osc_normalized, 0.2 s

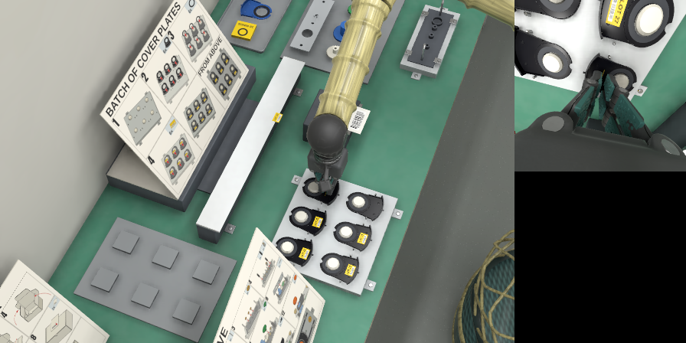R 691 -126 43, -5 -10 -99, 91 -42 -1, 8. Base. Camera 828 912 1716, 2 -54 -84, -100 3 -4

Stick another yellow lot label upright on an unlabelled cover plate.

[-0.010, 0.007, 0.025, -0.019, -0.003, 0.000, 0.84, 0.000, 0.000, 0.000]
